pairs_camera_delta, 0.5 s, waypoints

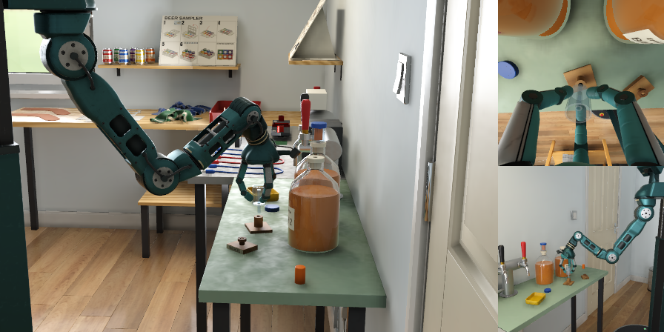R 28 80 1729, -1 97 23, -58 18 -79, 28, tips 0 -23 151, 16 10 150, -21 12 152. Base. Camera 573, 1 -97 -23

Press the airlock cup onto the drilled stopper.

position x=+46 y=-103 z=-60 rotation rx=+0.1 ry=+6.2 rz=+1.3 grip=-15 thumb thumb_x=+0 thumb_y=+34 thumb_z=-21 index index_x=-35 index_y=-20 index_z=-28 middle middle_x=+41 middle_y=-25 middle_z=-36 | base forward=+0 left=+0 turn_left=+0.0
